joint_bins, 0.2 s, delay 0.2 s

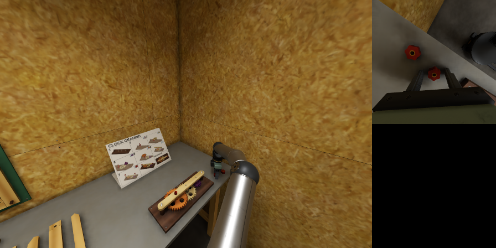R joints 84 61 45 64 -42 71 -79, 347 -590 14, 0 0 -100, -61 79 0, 54. Torso joints 498. Base. Camera -2 83 670, 66 -67 -34, -72 -70 0

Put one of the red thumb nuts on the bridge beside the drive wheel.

128 128 128 128 128 128 128 0 128 128 128 128
